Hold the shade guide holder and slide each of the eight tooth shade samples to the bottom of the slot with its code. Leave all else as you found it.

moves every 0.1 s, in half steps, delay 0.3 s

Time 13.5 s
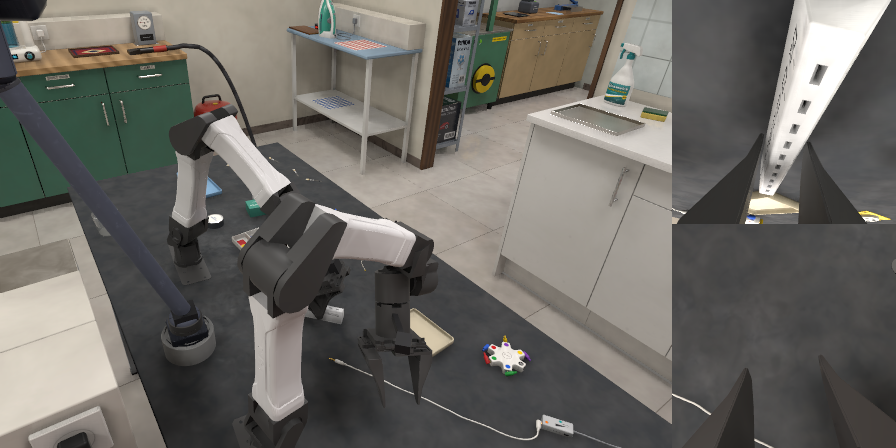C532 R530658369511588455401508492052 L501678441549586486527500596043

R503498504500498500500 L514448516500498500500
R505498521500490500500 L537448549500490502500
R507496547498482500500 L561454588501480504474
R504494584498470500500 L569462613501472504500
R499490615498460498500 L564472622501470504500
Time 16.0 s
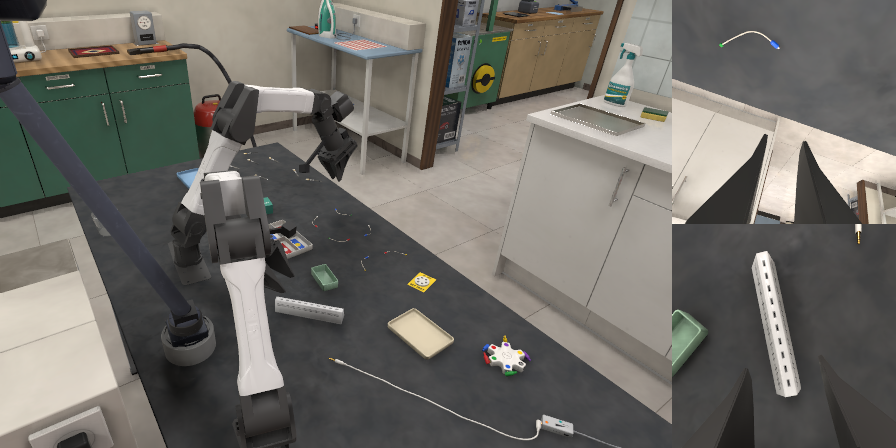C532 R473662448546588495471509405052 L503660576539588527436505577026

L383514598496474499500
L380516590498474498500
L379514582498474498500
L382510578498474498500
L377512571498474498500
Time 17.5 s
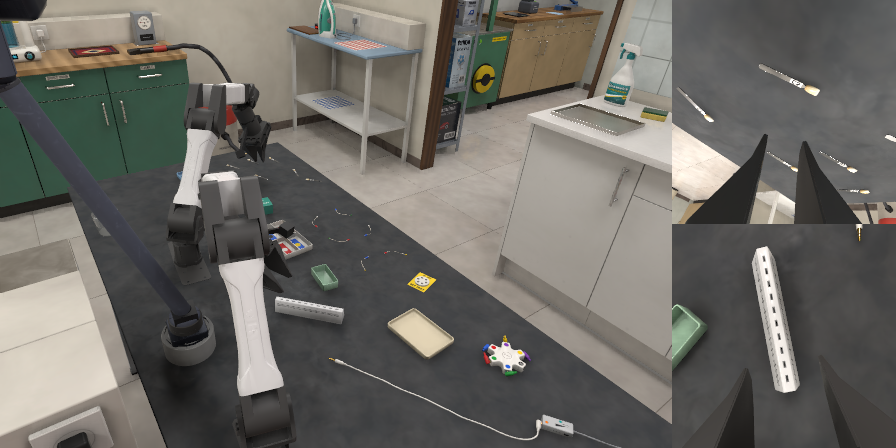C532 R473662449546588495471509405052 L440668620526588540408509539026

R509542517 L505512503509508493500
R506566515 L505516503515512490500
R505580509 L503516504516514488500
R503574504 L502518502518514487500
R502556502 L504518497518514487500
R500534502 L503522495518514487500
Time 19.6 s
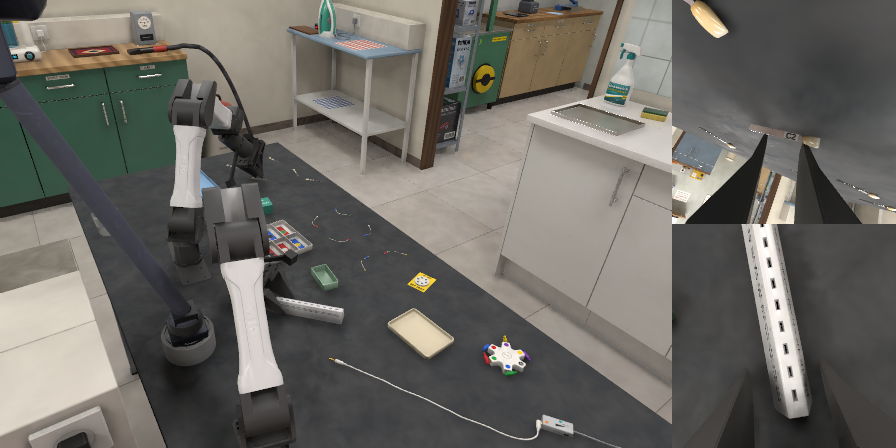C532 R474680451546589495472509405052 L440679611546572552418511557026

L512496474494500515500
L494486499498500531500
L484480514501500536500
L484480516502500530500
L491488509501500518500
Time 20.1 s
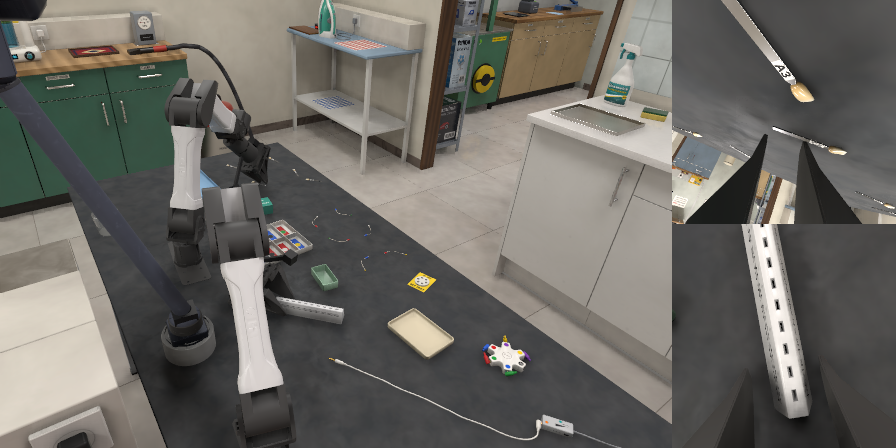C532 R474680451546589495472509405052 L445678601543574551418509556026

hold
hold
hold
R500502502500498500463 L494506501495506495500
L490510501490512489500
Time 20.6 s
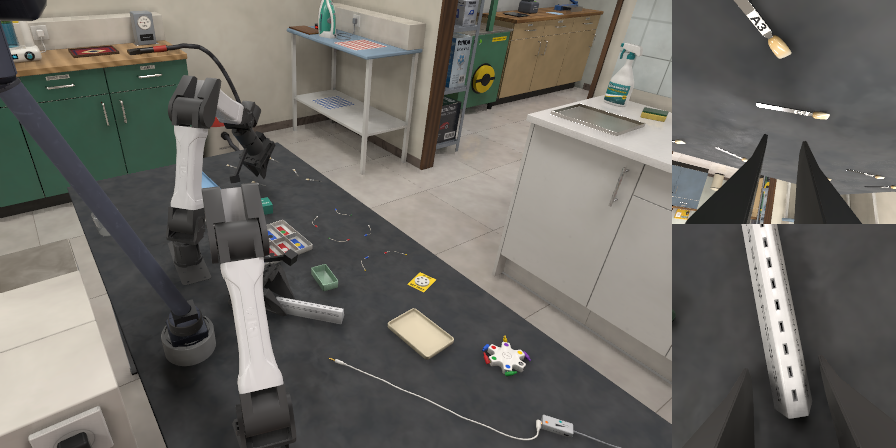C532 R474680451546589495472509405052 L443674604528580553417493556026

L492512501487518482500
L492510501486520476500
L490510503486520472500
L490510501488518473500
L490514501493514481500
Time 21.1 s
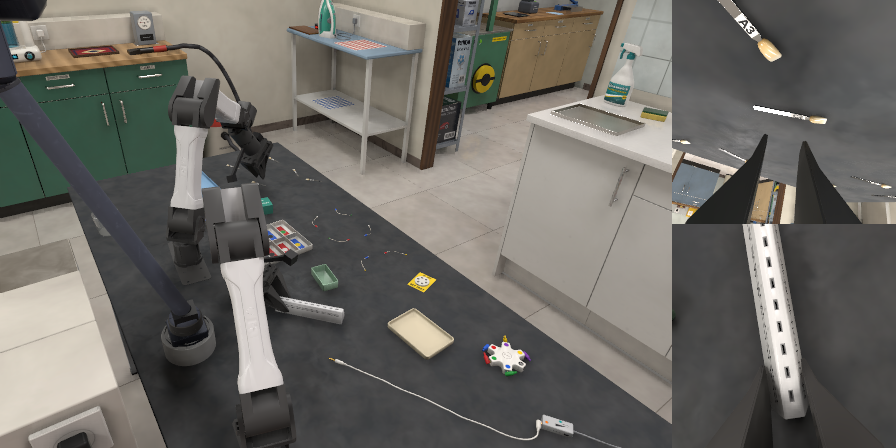C532 R474680451546589495472509404027 L442676605536580547420500560026

L492516499496508486500
L498516498
L500512498
L500508500
L500508500
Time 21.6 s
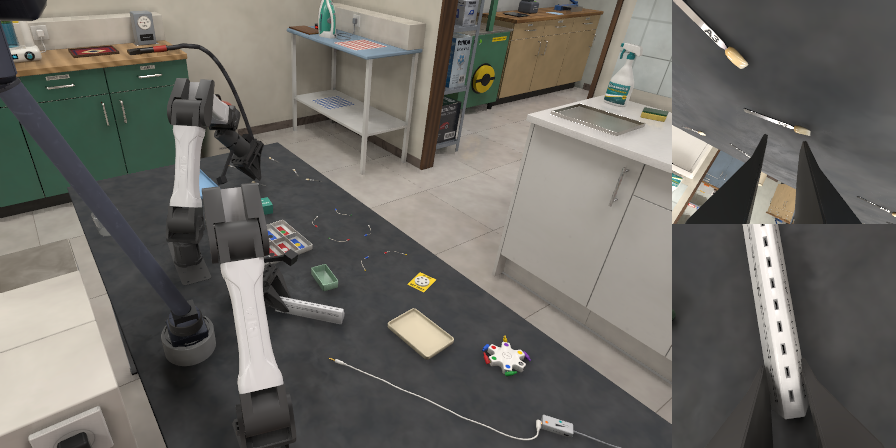C532 R474680451546589495472509404027 L439679605556575536430519569026

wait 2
R503490504 L497506492
R503476504 L494504485502502502500
R501458506 L489506469
R501446510500496500500 L491510451
R507440537500482500500 L495512440492498503500
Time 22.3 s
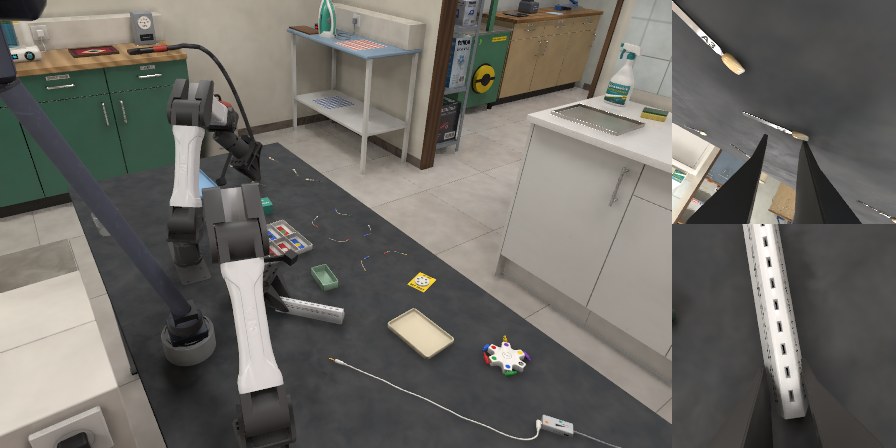C532 R474680451546589495472509404027 L439679605557574536431520569026

R514440569502464500500 L501512435
R521446602504450497500 L507512434
R523458616505446493500 L513510435
R526466624506444489500 L519508439
R528468619508446487500 L520506446488498502500
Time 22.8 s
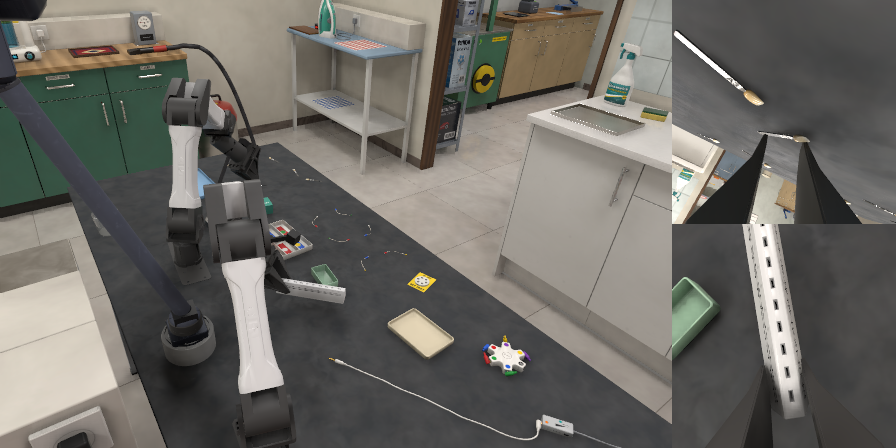C532 R475668460545589503486510402027 L439679597557573539431516571026

R525470605506454485500 L513498468496498511500
R520474584504464485500 L499488492503500524500
R515482560502474488500 L491482509511500531500
R510486541503482490500 L488480518513500531500
R508492525 L490482518514500528500
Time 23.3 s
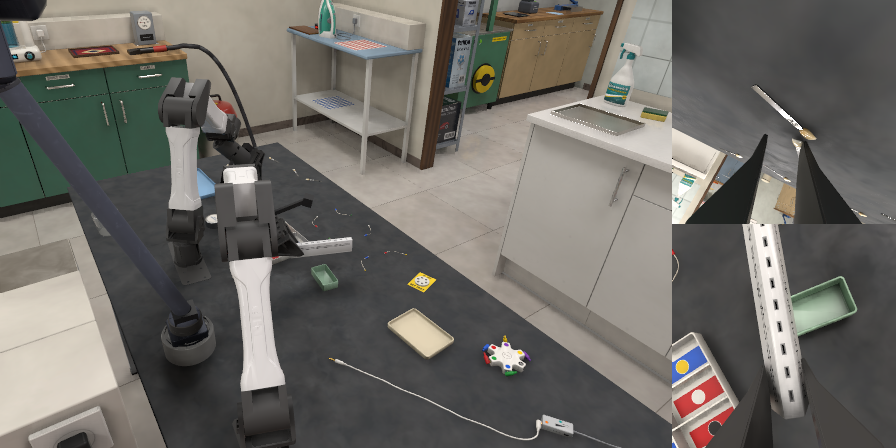C532 R480661484546586525524515404027 L443679589555575537431516570026

L494486513511500523500
L495492507
hold
hold
L498498500500502502500
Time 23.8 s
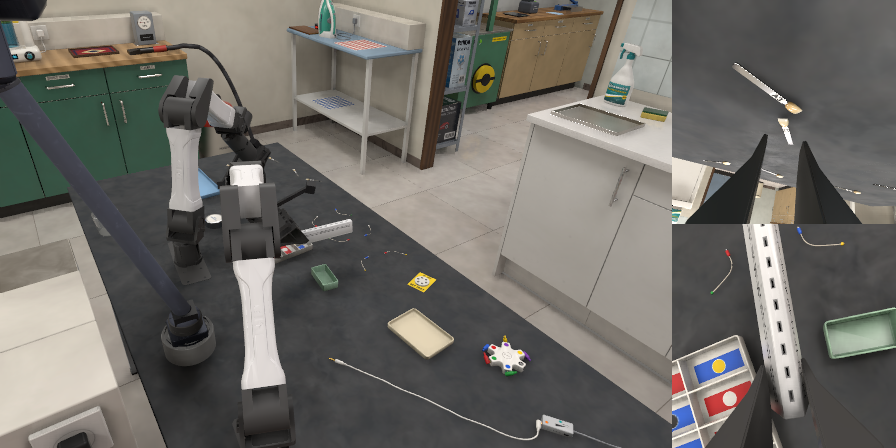C532 R482659493546583532538514408027 L441675593537581545429493570026

hold
hold
L502502502502490500492
L505506503504480497500
L505506505505470495500
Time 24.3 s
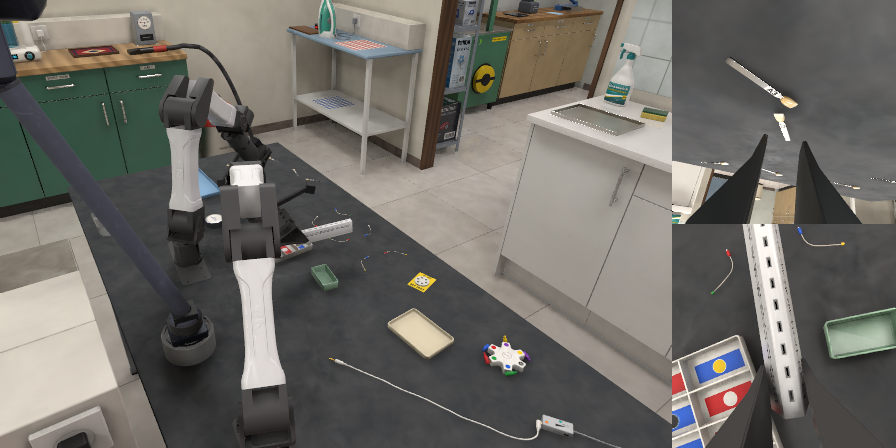C532 R482659493546583532537514408027 L441675593536581546430492571026

L505506505507466495500
L507506507509466493500
L509508507509468493500
L507512505507476493500
L505514503504486497500
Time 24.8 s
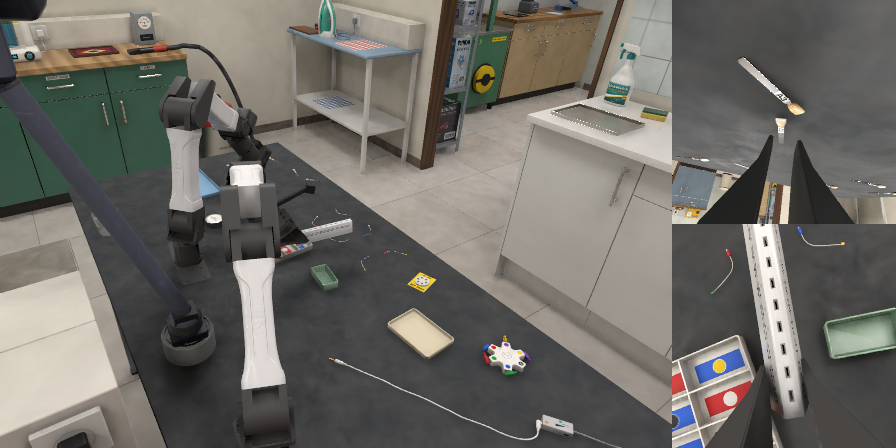C532 R482659493546583532537514408027 L442676594528578556416492554018

L502512502502494498500
L500510502
L500508500
hold
hold
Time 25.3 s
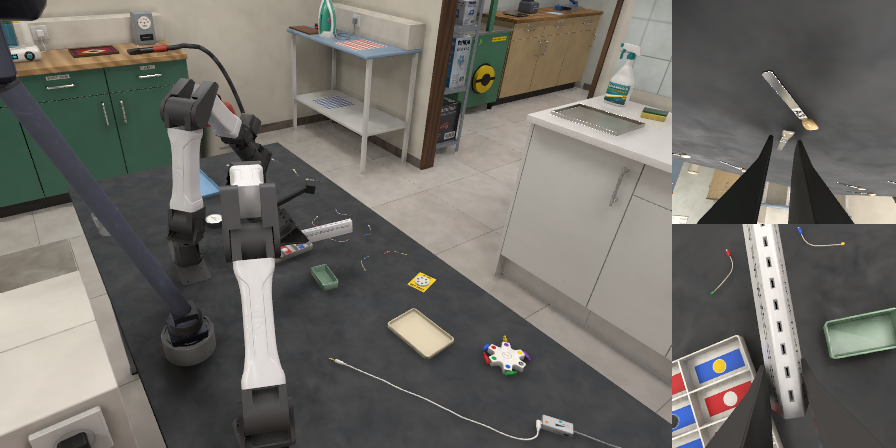C532 R482659493546583532537514408027 L443679594524576561411493544018

L500504502500498500489
hold
L500504500
L500504498500498500497
hold
hold
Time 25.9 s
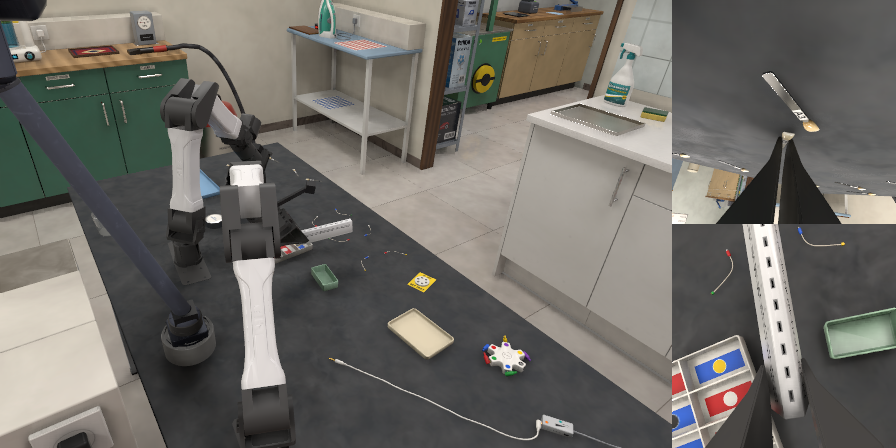C532 R482659493546583532537514408027 L443679594524575561410493544005

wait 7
L497506496498500500510
L497506496498500500509
hold
hold
L499502496
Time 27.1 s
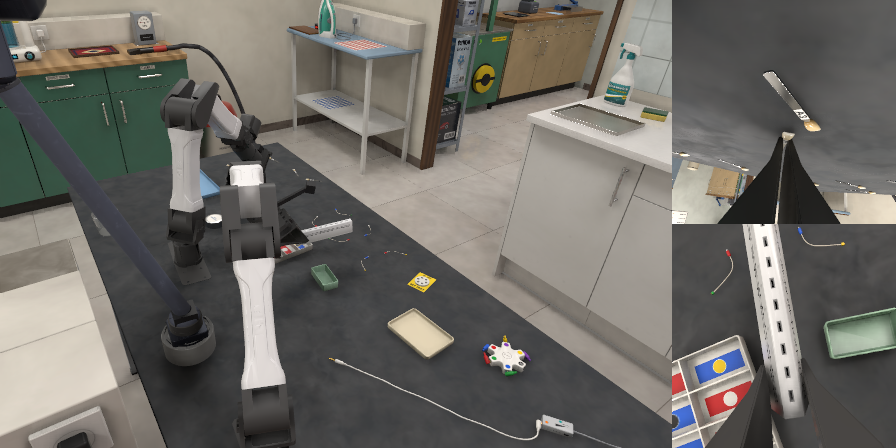C532 R482659493546583532537514408027 L443679595524575562410493544013

L499498496
L499498496
L500504498
L500506498
L500506498
hold
hold
L500506498498500500494
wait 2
L499506496498500500497
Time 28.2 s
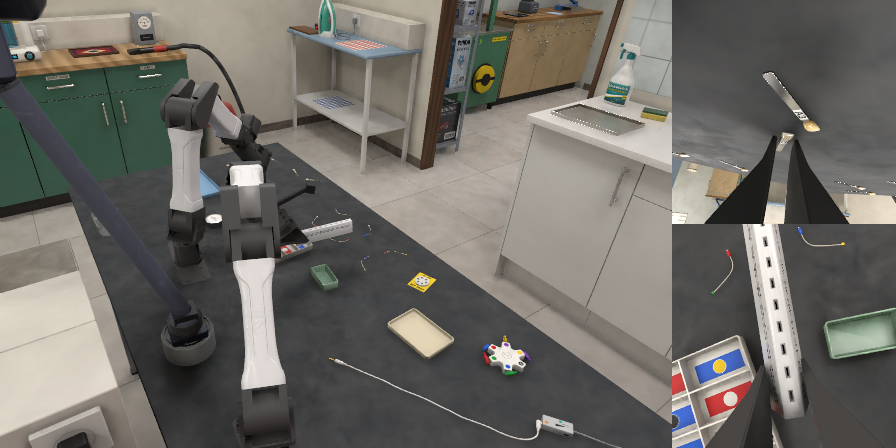C532 R482659493546583532537514408027 L443679595524575561410493544006

hold
L499506496
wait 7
L499506496498500500510
L499506496498500500509
hold
hold
L499506494496500501500
hold
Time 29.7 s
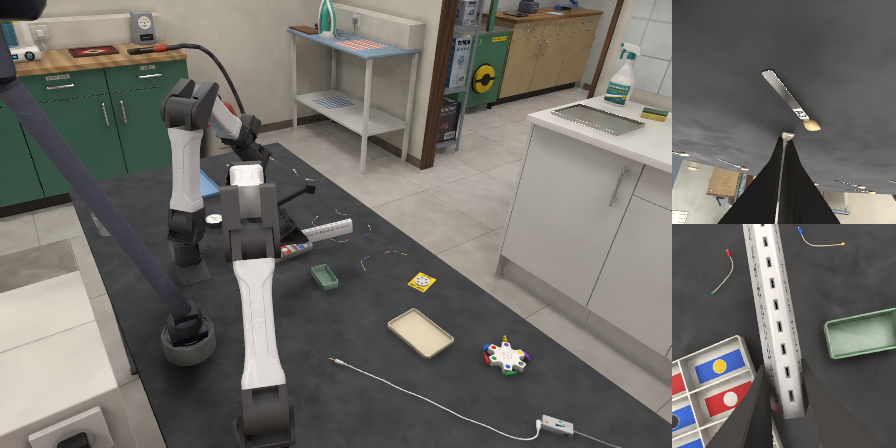C532 R482659493546583532537514408027 L444679595524575562410493544004

L501504496
L501498496
L502496498498500500500
L500504498
L500510498
hold
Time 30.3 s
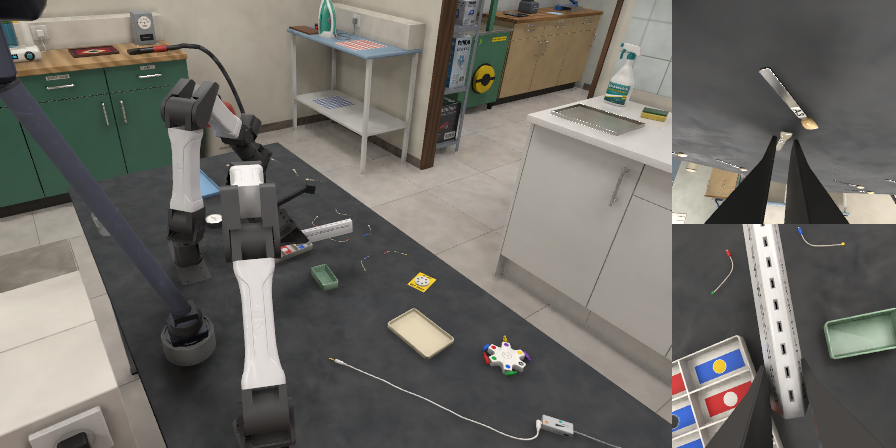C532 R482659493546583532537514408027 L443679595524575562410492544013

hold
L500506500498500500494
hold
hold
L498506498498498500497
hold
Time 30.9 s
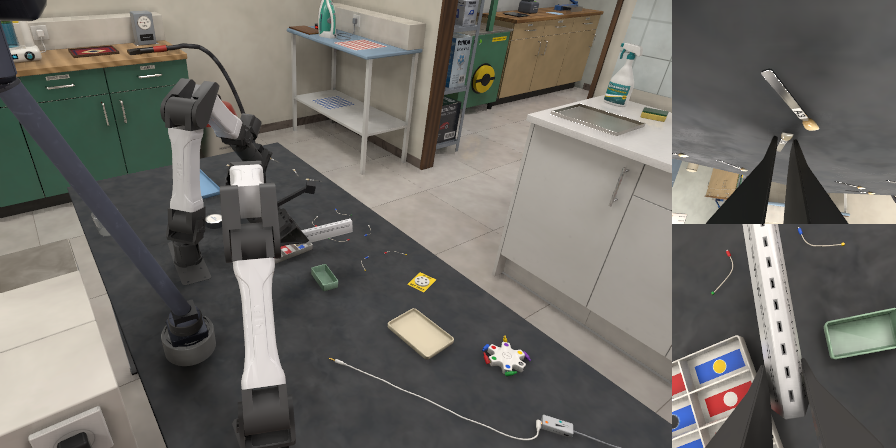C532 R482659493546583532537514408027 L444679595524575561410493544004

hold
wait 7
L497506494498500502510
L497506494498500502509
hold
hold
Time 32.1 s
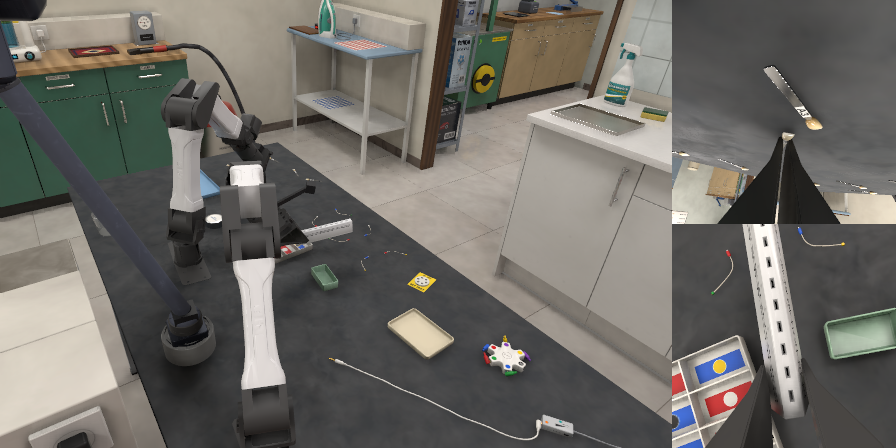C532 R482659493546583532537514408027 L444679596524575562410493544005

L497506496
L498500498
L500496498
L500502498
L500510498
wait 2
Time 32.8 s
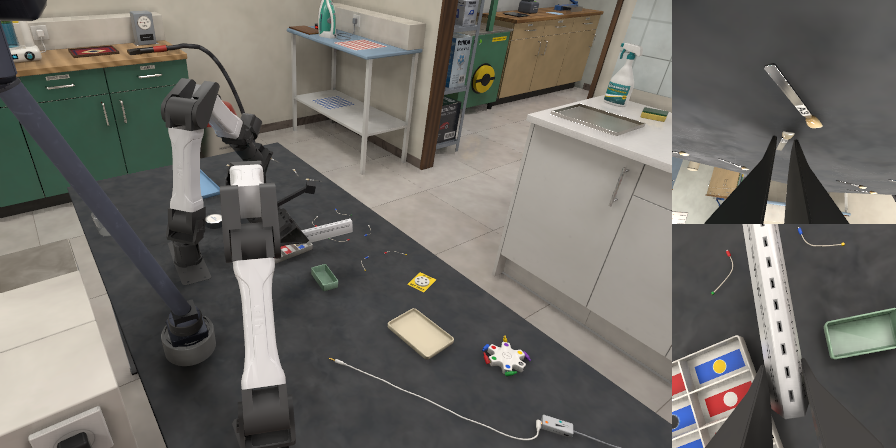C532 R482659493546583532537514408027 L444679595524575562410493544013

L498506498498498500494
hold
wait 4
L498506498500500500497
hold
hold
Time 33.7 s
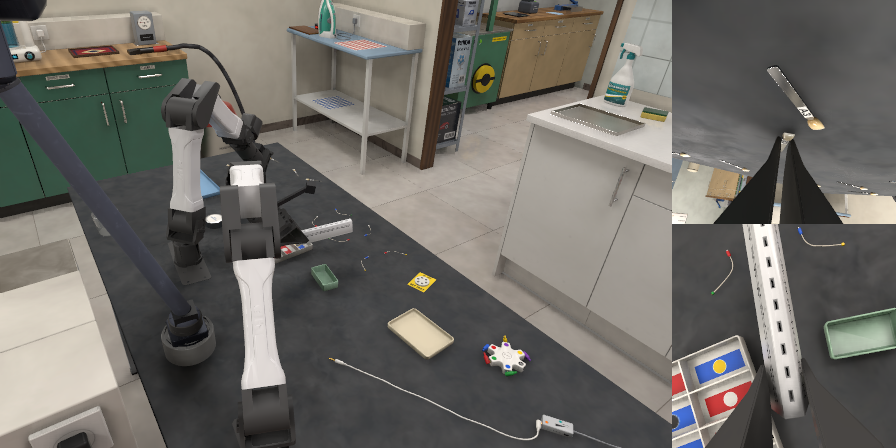C532 R482659493546583532537514408027 L444679595524575561410493544005

hold
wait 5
L497506494496500503514
hold
hold
hold
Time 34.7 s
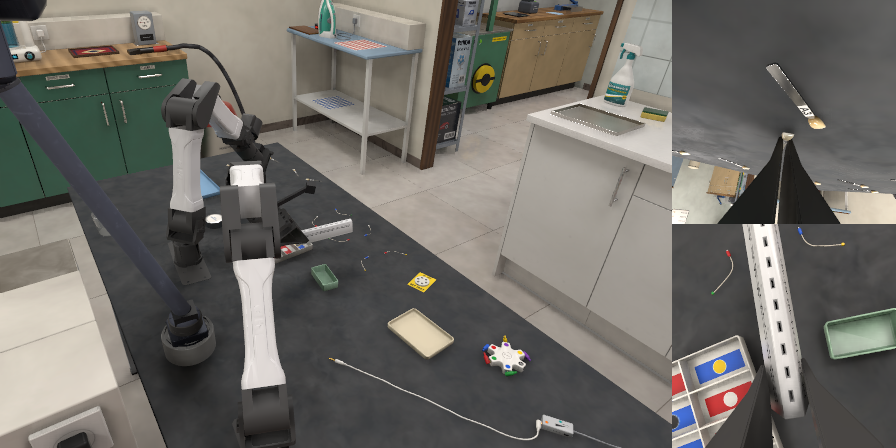C532 R482659493546583532537514408027 L444679596524574563410492544013

hold
L499496494
L501486494
L501476496494500501500
L502472498494500501500
L502474498488500504500
L500480498481500507500
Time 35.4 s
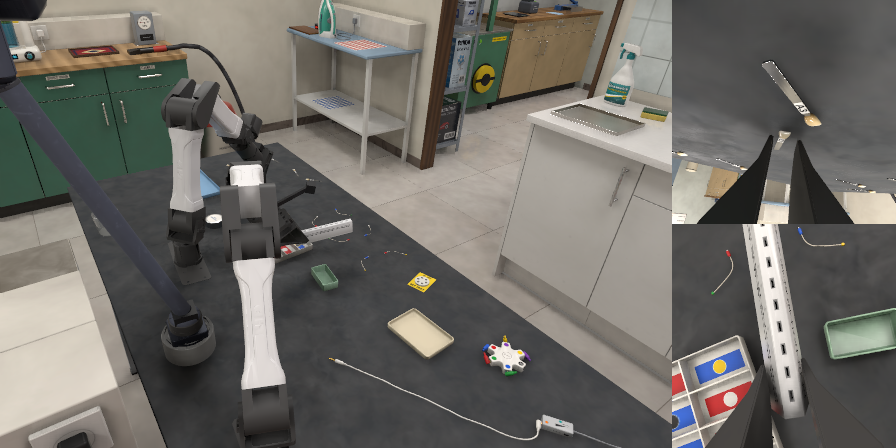C532 R482659493546583532537514408027 L444677596523575562410492544018

L500486498477498509500
L499490496477498511500
L497492492475500512500
L497492492475500512500
L499492492479500511500
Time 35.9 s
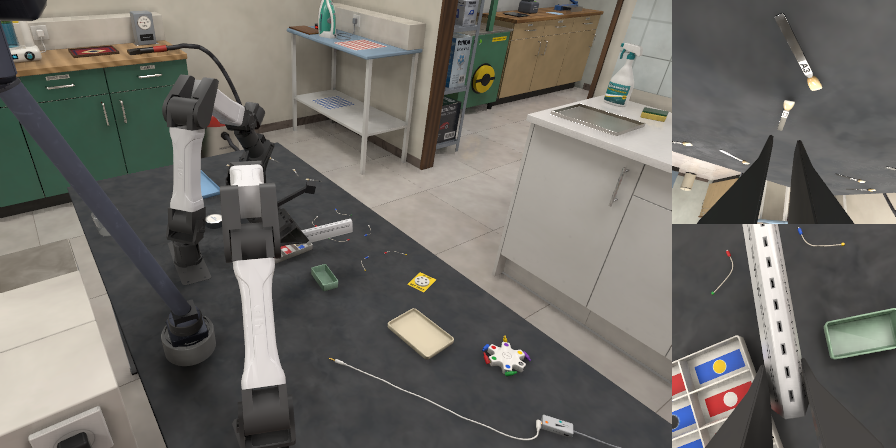C532 R482659493546583532537514408027 L444672596519583552410493544018

L497494492483500509500
L497496492489500506500
L497498494493500505500
hold
hold
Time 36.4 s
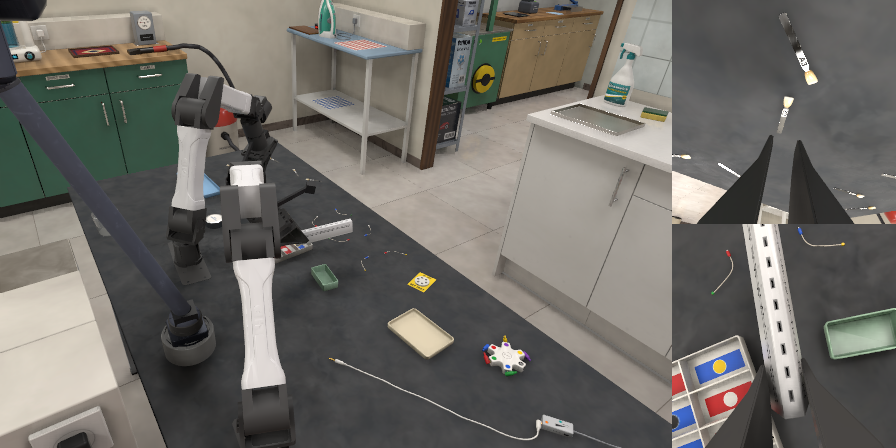C532 R482659493546583532537514408027 L444671594513592538411494545018

hold
L501506504506500497500
L501510508513498492500
L501514510519498489500
L503516510523498489500
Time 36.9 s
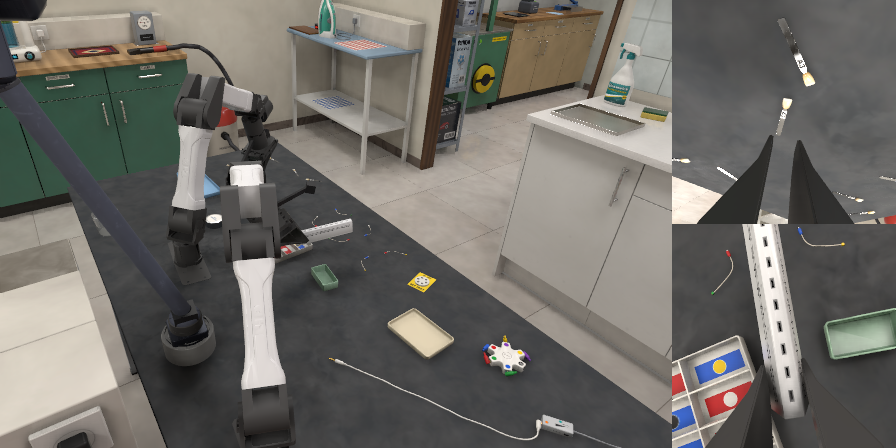C532 R482659493546583532537514408027 L443670594512592537411493545018

L503516510525500488500
L505516507526500486500
L505516505526500486500
L505518503525498488500
L504518501515498492500
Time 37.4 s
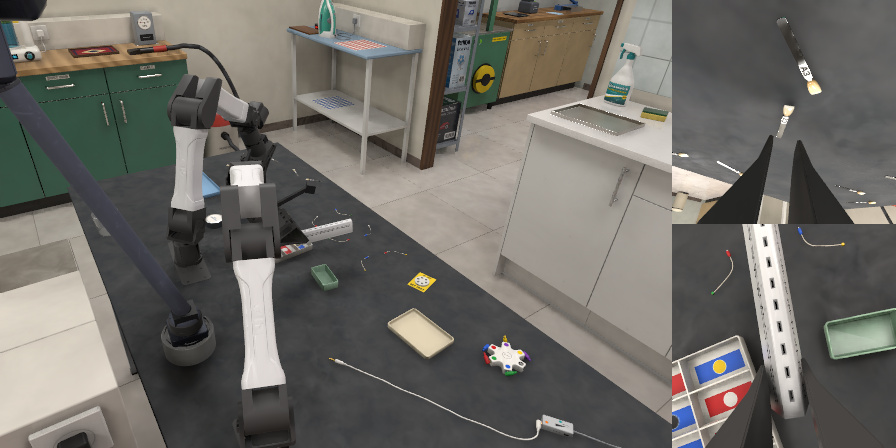C532 R482659493546583532537514408027 L444674596519583552410493543018

L504518499507500495500
L502514500504500497500
L500512502
hold
L502506502
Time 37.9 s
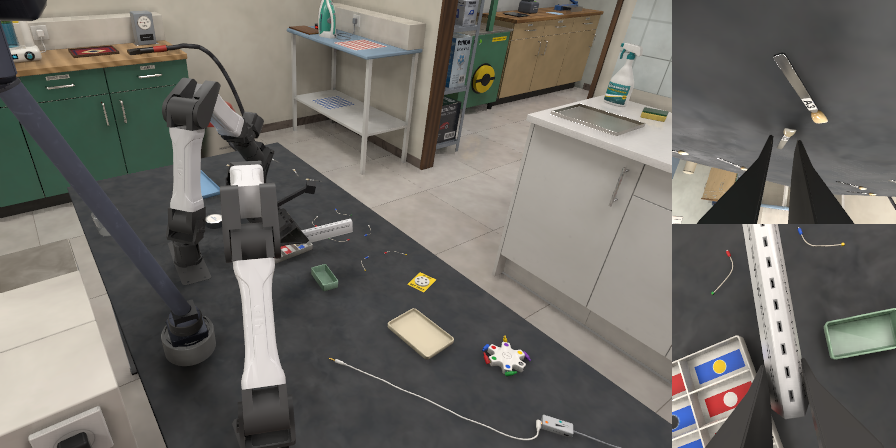C532 R482659493546583532537514408027 L444679596523576561410494543018

hold
hold
L500504502500500498489
hold
hold
L502506500500500500497
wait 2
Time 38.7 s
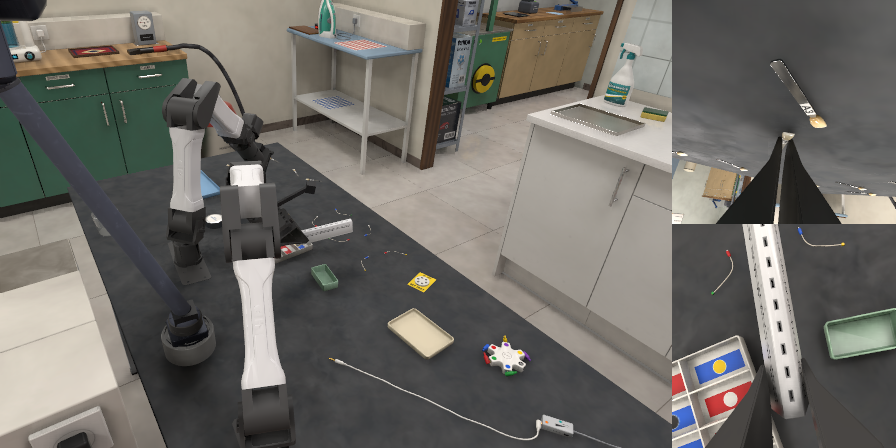C532 R482659493546583532537514408027 L444679596524575562410494542005

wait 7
L499506496498500500510
L499506496498500500509
hold
hold
L498504498
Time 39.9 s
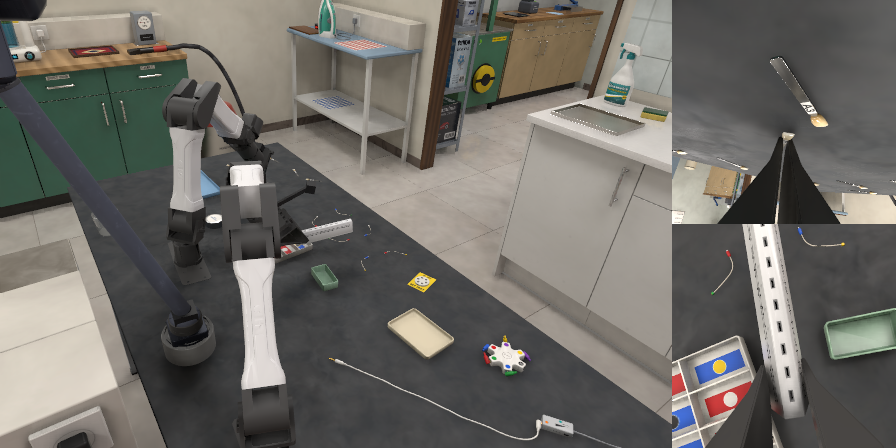C532 R482659493546583532537514408027 L445679596524575562410494543013

L498498500
L500498500
L500504500
L500510500
L500508500
hold
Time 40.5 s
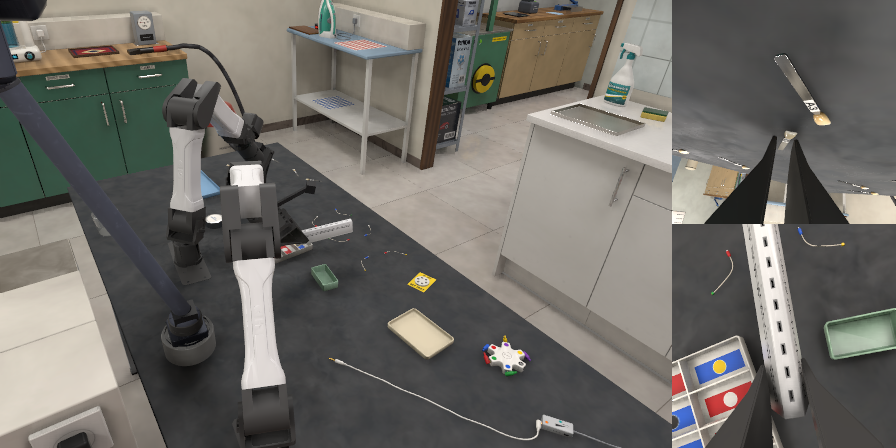C532 R482659493546583532537514408027 L445679597524575562410494543013

hold
L498506500500498500494
hold
hold
L501506496498500500497
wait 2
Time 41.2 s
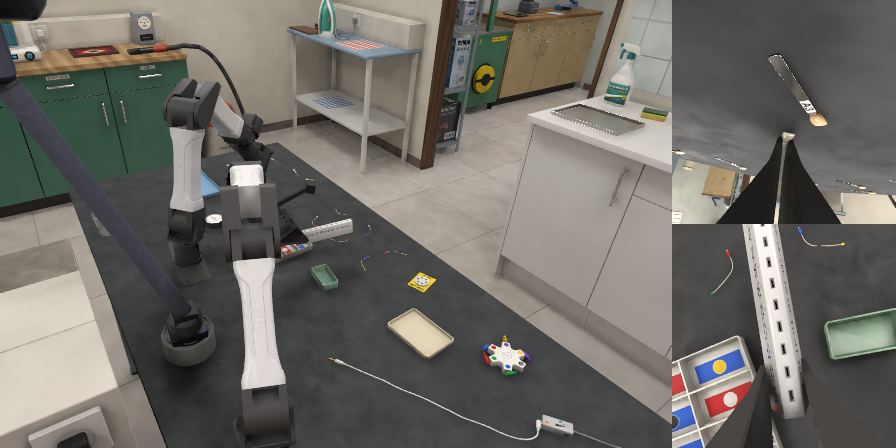C532 R482659493546583532537514408027 L445679597523575562410493542004

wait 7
L499508496498500500510
L499508496498500500509
hold
hold
hold
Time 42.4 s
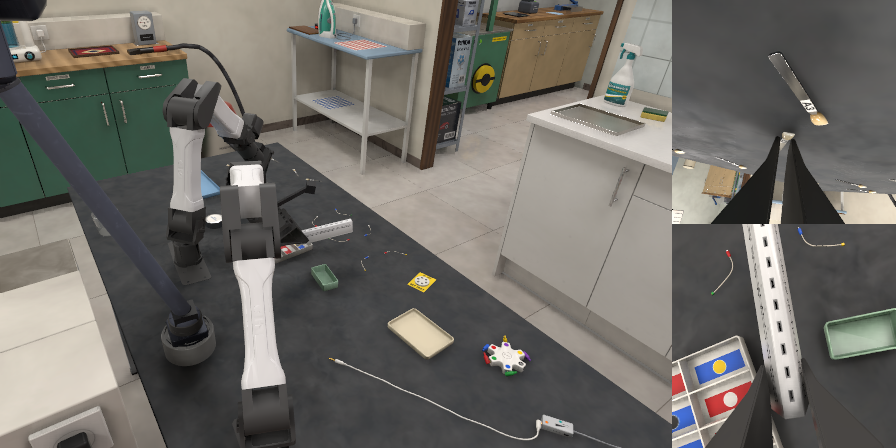C532 R482659493546583532537514408027 L444679597523574563410493542013

hold
L501506494496500499494
hold
L501508496496500501497
hold
L499508494
hold
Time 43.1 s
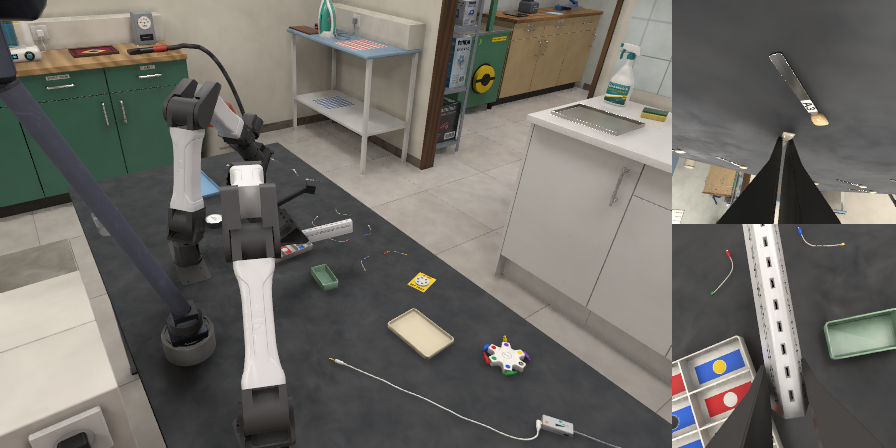C532 R482659493546583532537514408027 L445679597524574563410493542004

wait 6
L499508492496500501510
L499508492496500501509
hold
hold
hold
hold
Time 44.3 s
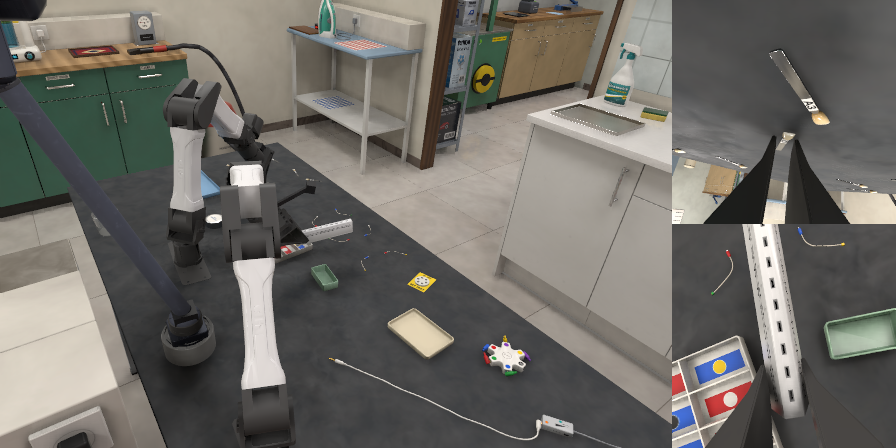C532 R482659493546583532537514408027 L445679597524574563410493542013

L499508492496500501494
hold
L499508492496500501497
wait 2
L499508492496500501509
hold
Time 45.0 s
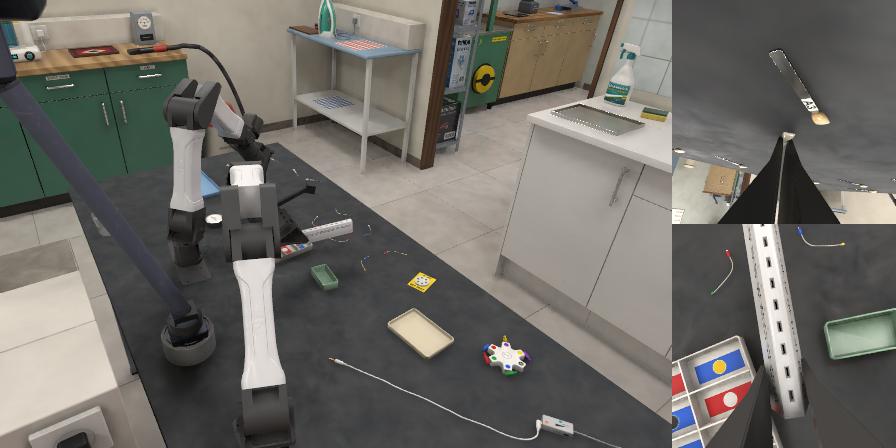C532 R482659493546583532537514408027 L445679598524574563410493542004

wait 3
L499494492
L501482492
L510468488493502497500
L528462482491502491500
L560462455479502483500
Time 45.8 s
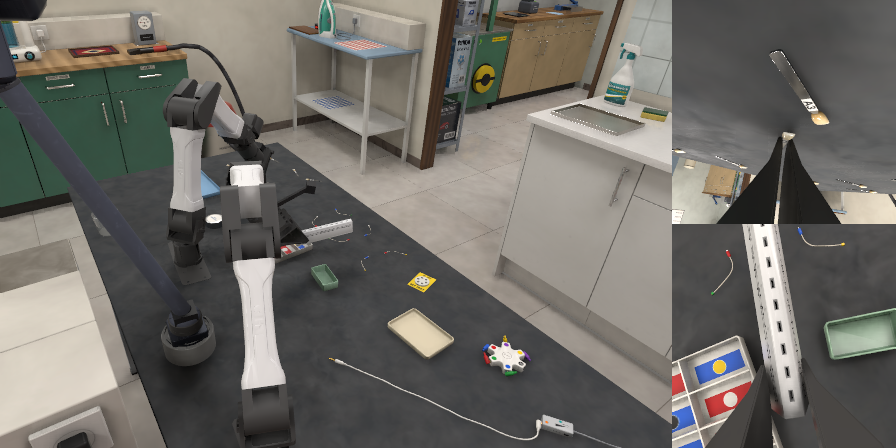C532 R482659493546583532537514408027 L445678597524575562410493542004

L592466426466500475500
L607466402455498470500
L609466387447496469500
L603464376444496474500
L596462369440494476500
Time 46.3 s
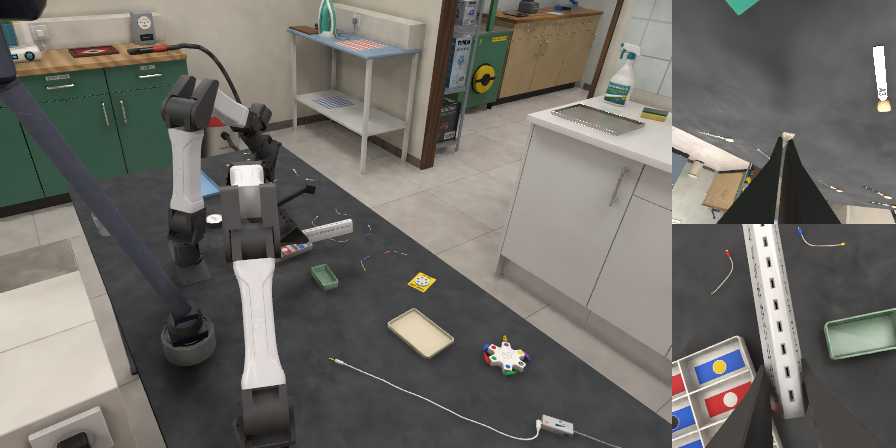C532 R482659493546583532537514408027 L460670585535581547410515542004

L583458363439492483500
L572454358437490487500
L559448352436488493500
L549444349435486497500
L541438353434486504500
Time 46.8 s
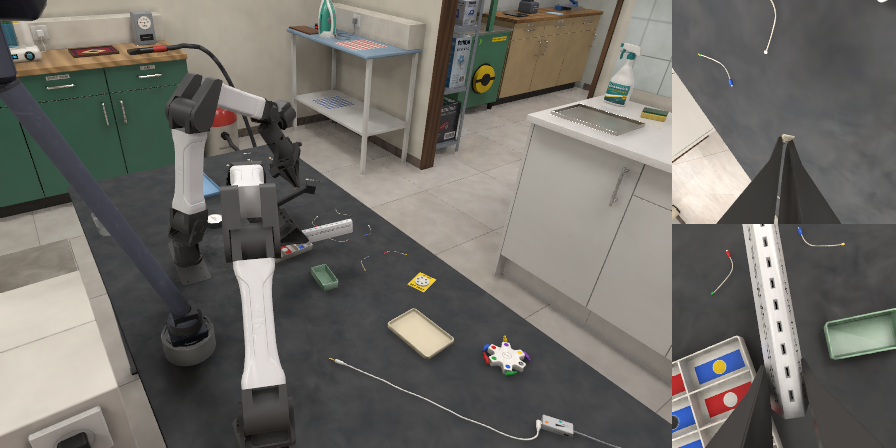C532 R482659493546583532537514408027 L481662555548587509414545523004

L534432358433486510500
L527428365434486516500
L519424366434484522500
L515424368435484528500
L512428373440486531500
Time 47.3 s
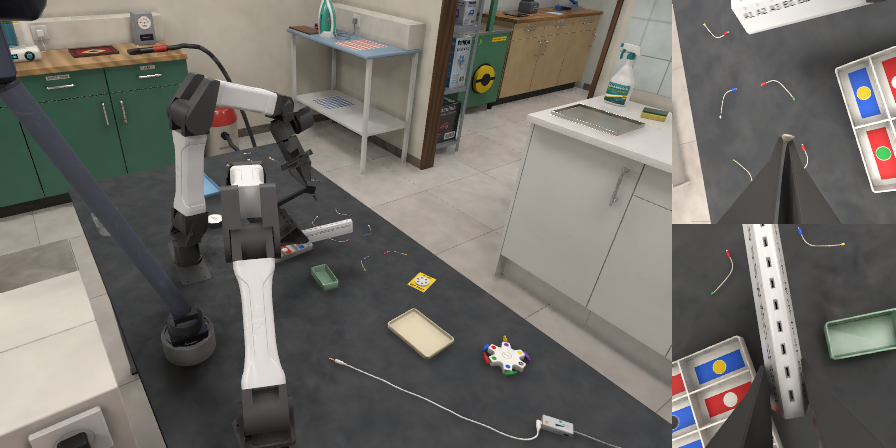C532 R482659493546583532537514408027 L490648522546583469411545488004

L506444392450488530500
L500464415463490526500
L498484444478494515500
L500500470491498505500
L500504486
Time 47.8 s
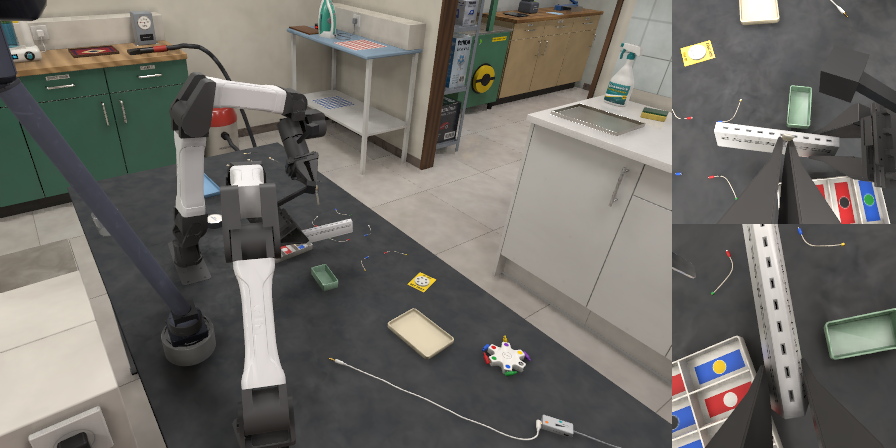C532 R482659493546583532537514408027 L493634496534572439408514464004

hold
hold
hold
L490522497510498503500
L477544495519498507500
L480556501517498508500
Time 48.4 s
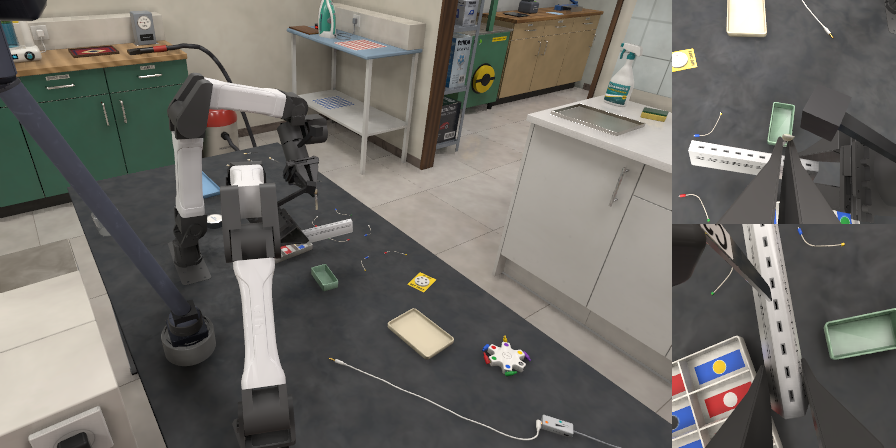C532 R482659493546583532537514408027 L493634492533570437408510463004

L491552507
L499540508
L501526504502500500500
hold
L500508502
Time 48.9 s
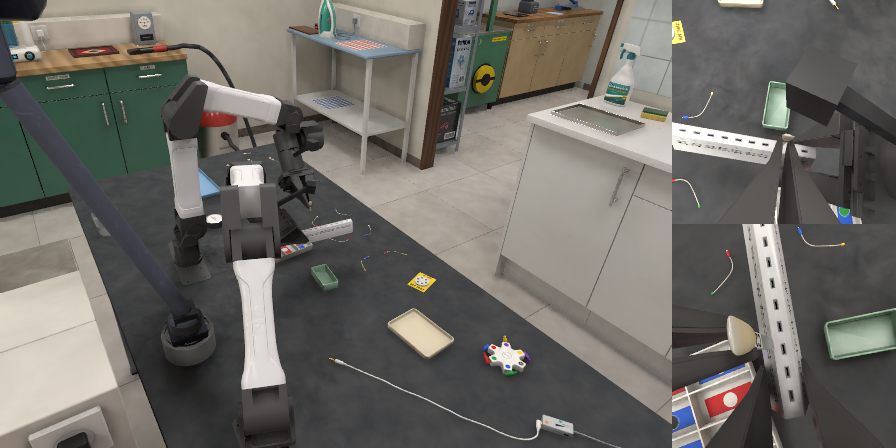C532 R482659493546583532537514408027 L490644492530577444408510463004

hold
hold
L502504498500500502500
L501508494
L501510496500500502500
L500510500
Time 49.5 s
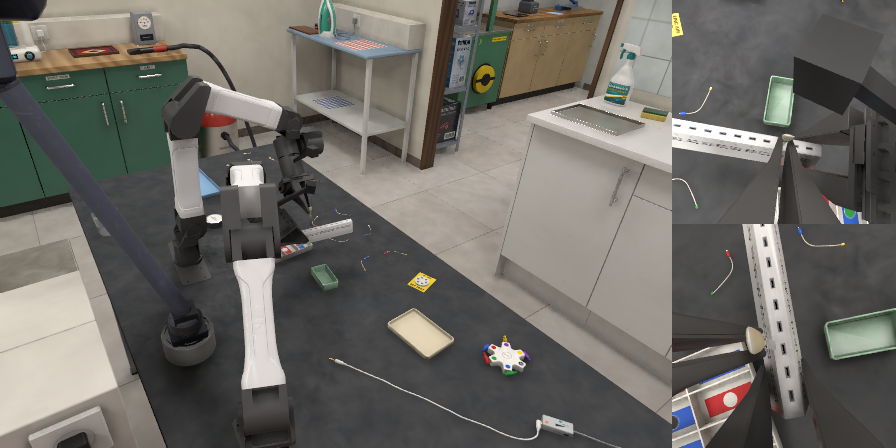C532 R482659493546583532537514408027 L490646492531577444408510463004

hold
hold
hold
L500502500
L500502498
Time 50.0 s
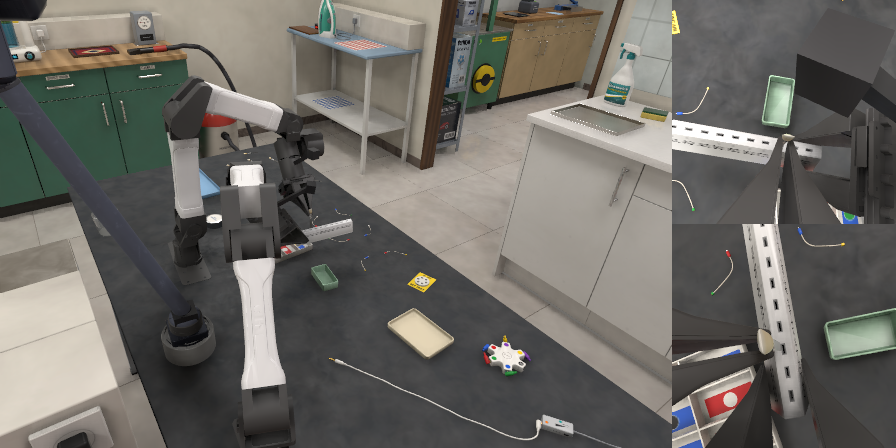C532 R482659493546583532537514408027 L490647491530577443407509463004

L500506498
L500508500
L500510502
L501510504
L499512504
L499512506
L499510504502500500500
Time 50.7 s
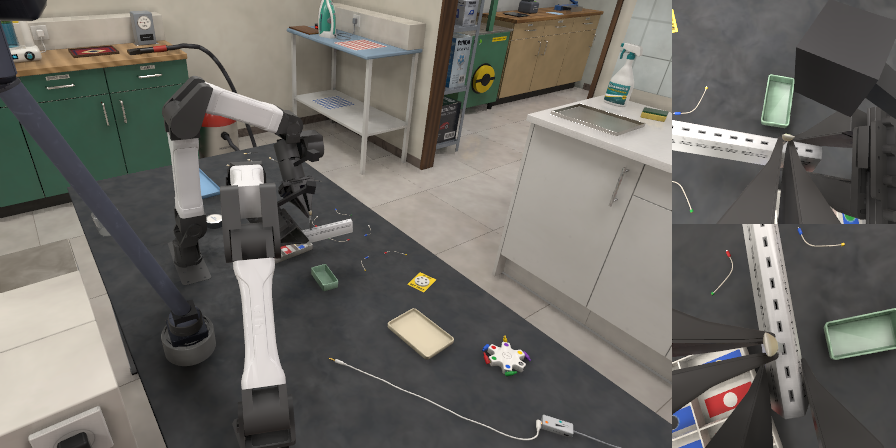C532 R482659493546583532537514408027 L490648491530577443407509463004

hold
L500504502
hold
hold
L500508500
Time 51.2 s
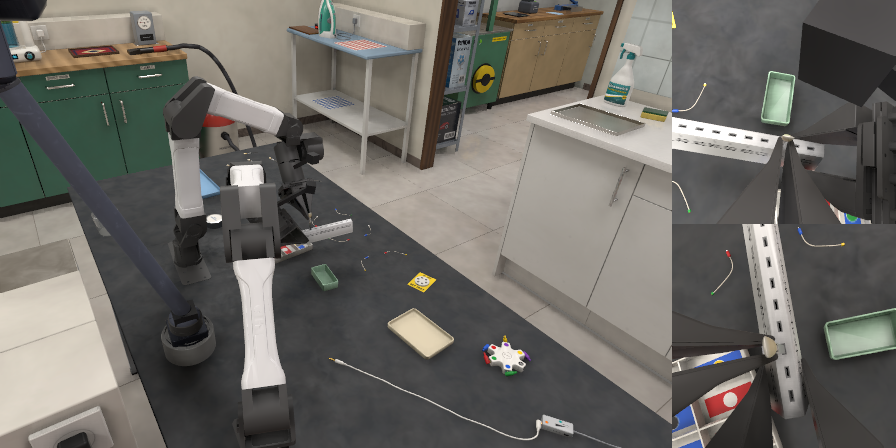C532 R482659493546583532537514408027 L490650491530577443407509463004

L500516498
L500524500
L501528504
R504496501501500496500 L501528504
L503522504
R504496501 L502516502
hold
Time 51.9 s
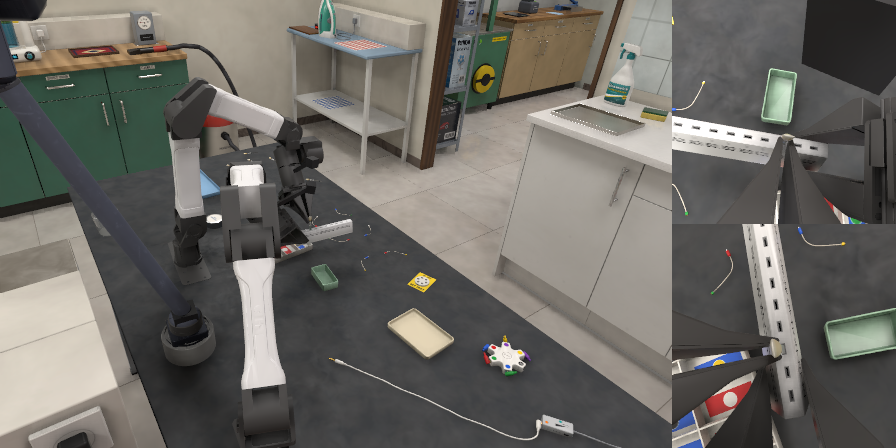C532 R482659493546583532538514408027 L490653491530577443407509463004

L501506504
hold
L500504502502500500510
L500502500500500500506
L498500498
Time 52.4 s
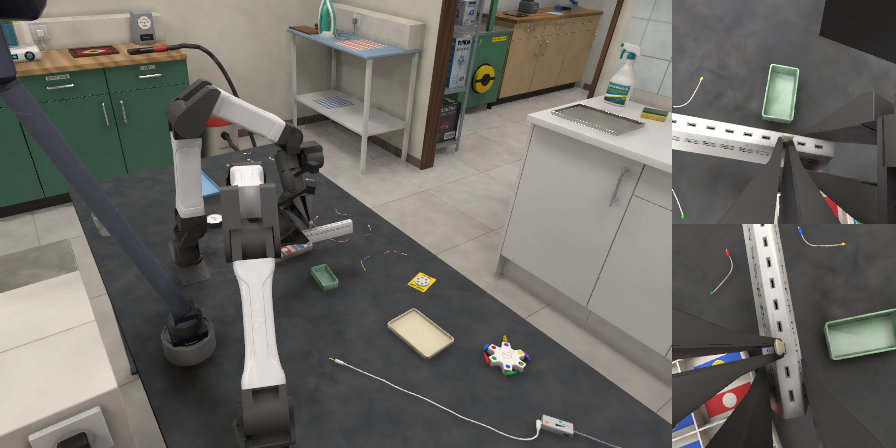C532 R482659493546583532538514408027 L490656491530577443407509463004

L498498498
L498496502
L496490511
L491482522502502500516
L485476535504504497500
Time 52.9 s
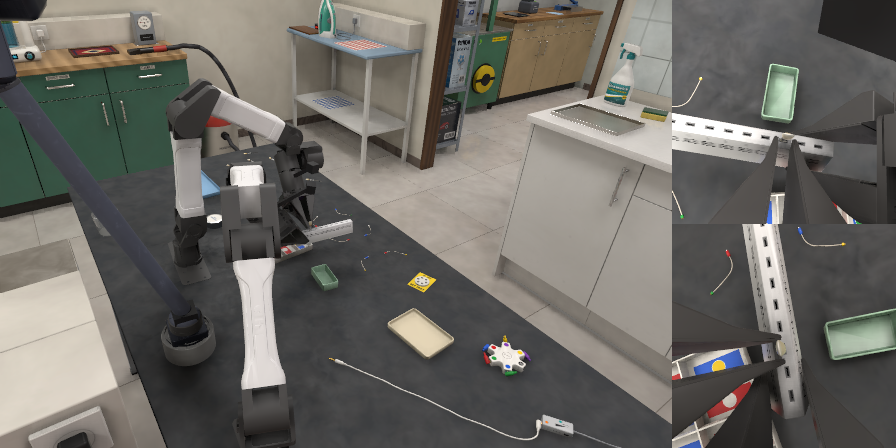C532 R482659493546583532538514408027 L490655491530577443407509463010

L483476549507508495500
L482484573518516483500
L483494593530524471500
L485504603537532464500
L483512608541534464500
